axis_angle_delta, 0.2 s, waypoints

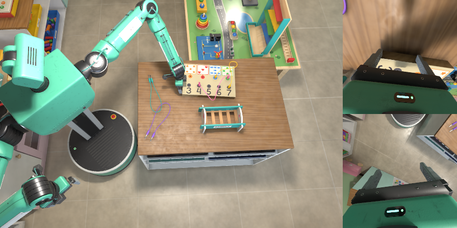R 458 -203 486, 0 0 -100, 0 100 0, 110. L 284 649 37, 10 10 -99, -68 73 0, 96. Base. Camera 770 73 1491, -24 25 -94, 69 72 1

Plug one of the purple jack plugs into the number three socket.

right position: 0.0 0.0 0.0
left position: 0.9 0.5 0.1; rotation: 0.60 -0.74 -0.30 0.9
base: 0.0 0.0 0.0
